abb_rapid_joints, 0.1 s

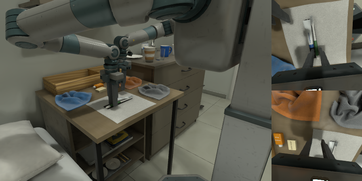R joints 78 22 -99 99 -103 73 -10, 563 -24 804, 0 10 -100, -100 0 0, 40. L joints 79 31 -109 120 69 -74 4, 460 112 782, 0 0 -100, -100 0 0, 24. Torso joints 716. Base. Camera -176 597 1160, 65 -67 -37, -72 -70 -1
T_ROB_R: MoveAbsJ [77.7,21.5,-99.2,99.2,-103.0,73.0,-10.5], vmax, fine, tool0;
T_ROB_R: g_MoveTo 40.2;
T_ROB_L: MoveAbsJ [79.0,31.0,-109.0,119.6,68.7,-73.8,3.5], vmax, fine, tool0;
T_ROB_L: g_MoveTo 23.6;
Set_torso [715.6];
Set_base [0.0,0.0,0.0];

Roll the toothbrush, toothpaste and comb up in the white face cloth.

T_ROB_L: MoveAbsJ [79.8,31.2,-108.6,120.5,69.5,-74.3,3.8], vmax, fine, tool0;
Set_base [0.0,-0.2,0.0];
